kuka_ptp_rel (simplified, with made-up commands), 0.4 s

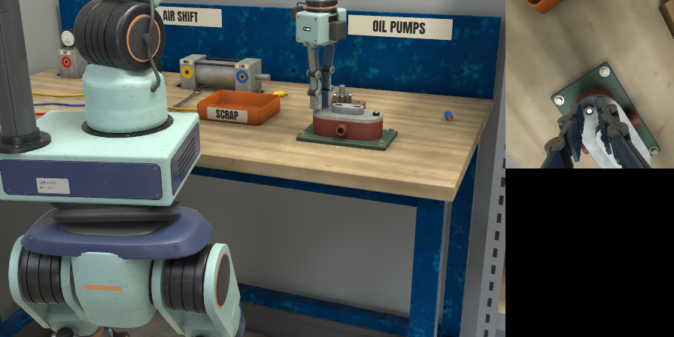R joints 29 29 -13 107 9 45 77, 398 -297 81, 1 0 -100, 84 -55 1, 19. Torso joints 357. Camera -1048 -367 487, 92 14 -36, 14 -99 -2

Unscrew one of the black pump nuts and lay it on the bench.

PTP_REL {A1 -8.14, A2 1.32, A3 -10.30, A4 0.18, A5 6.89, A6 0.70, A7 44.19}
SET_torso({t1 0.8})
